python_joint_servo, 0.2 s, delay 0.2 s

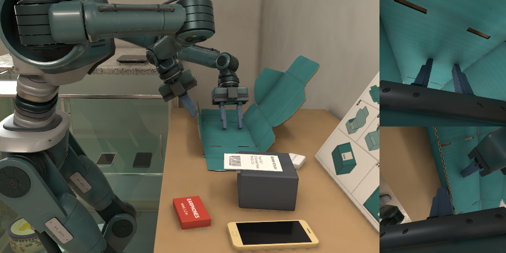R joints 93 -3 -111 105 60 -83 33, 388 70 882, 50 -5 -87, 86 -11 50, 0. L joints 65 32 -79 82 92 -62 133, 512 61 838, 2 -51 -86, 100 3 0, 40. Torso joints 386. Base. Camera 260 -1001 1204, 10 94 -32, 99 -11 1
right.servo_j([1.616, -0.060, -1.932, 1.839, 1.041, -1.455, 0.568])
right.gripper.move(0.000)
left.servo_j([1.140, 0.560, -1.377, 1.423, 1.598, -1.084, 2.329])
left.gripper.move(0.040)
torso.move(0.386)
base.move(0.000, 0.000, 0.000)

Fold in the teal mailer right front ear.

right.servo_j([1.619, -0.027, -1.855, 1.854, 1.223, -1.422, 0.493])
left.servo_j([1.126, 0.547, -1.393, 1.405, 1.582, -1.076, 2.326])
torso.move(0.382)
